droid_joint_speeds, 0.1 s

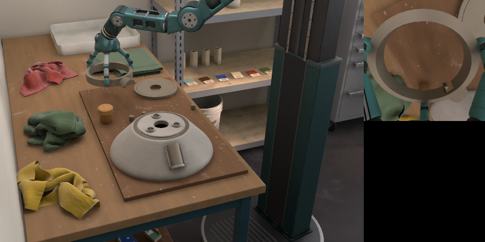R joints 46 42 51 -10 -54 -164, 473 -436 936, 0 0 -100, -51 86 0, 148, tips 0 -95 145, 82 47 146, -83 48 145. Torso joints 788. Base. Camera 1088 1117 1673, -45 -74 -50, -86 52 0

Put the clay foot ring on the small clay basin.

[-0.34, -0.53, 1.20, -0.32, -0.74, 0.44, 0.00, 0.000, 0.000, 0.000, 0.000, 0.000, 0.000, 0.000, 0.000, 0.000, 0.000, 0.000, 0.000, 0.00]
